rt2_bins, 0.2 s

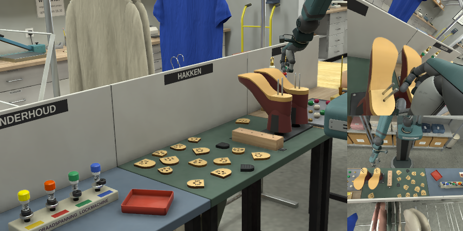R 528 -338 1075, 10 3 -99, 72 -70 5, 10, tips 17 25 106, 21 57 115, 6 43 74. Base. Camera -359 1305 1440, 64 -71 -28, -75 -66 -4

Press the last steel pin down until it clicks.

0 128 128 128 128 128 128 222 128 128 128 128 132 131 128 128 128 128 128 128
